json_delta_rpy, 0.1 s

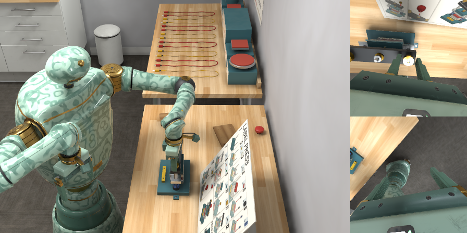R 359 -278 1143, 0 0 -100, 0 -100 0, 110. L 467 127 958, 2 0 -100, 37 -93 0, 38. Base. Camera 1171 -887 2147, -45 65 -61, 84 55 -3

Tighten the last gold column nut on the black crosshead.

{"left": {"position": {"x": 0.7, "y": 0.1, "z": 0.1}, "rotation": {"roll": 0.0, "pitch": -0.4, "yaw": 12.0}}}
